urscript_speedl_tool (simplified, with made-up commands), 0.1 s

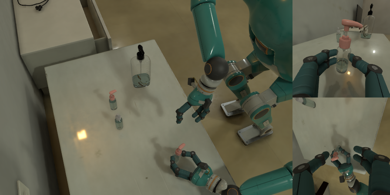R 150 840 510, -26 95 -17, 87 31 37, 58, tips 0 -38 145, 12 38 146, -12 37 147. L 113 972 417, -76 12 64, 65 8 76, 23, tips 0 24 146, 12 -15 144, -12 -16 144. Camera 1455, 0 81 58, 100 0 0

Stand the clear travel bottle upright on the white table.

right: speedl(in_tool([0.049, 0.010, -0.020, 0.00, 0.00, 0.00]), a=5)
right: rq_move(136)
right: set_thumb([0.000, 0.000, 0.000])
right: set_index([0.000, 0.000, 0.000])
right: set_middle([0.000, 0.000, 0.000])
left: speedl(in_tool([-0.019, -0.027, 0.007, -0.01, -0.06, -0.24]), a=5)
left: rq_move(238)
left: set_thumb([0.000, 0.000, 0.000])
left: set_index([0.000, 0.000, 0.000])
left: set_middle([0.000, 0.000, 0.000])
